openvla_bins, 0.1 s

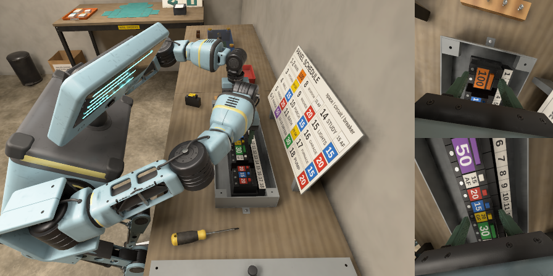R 121 11 896, 1 73 68, 100 -2 0, 65. L 120 -153 1075, 3 73 68, 100 -2 -2, 65. Base. Camera 1565, -2 -73 -68

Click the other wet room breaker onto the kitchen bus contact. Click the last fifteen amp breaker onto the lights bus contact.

117 127 119 128 117 118 151 118 119 128 128 132 132 152 128 128 128
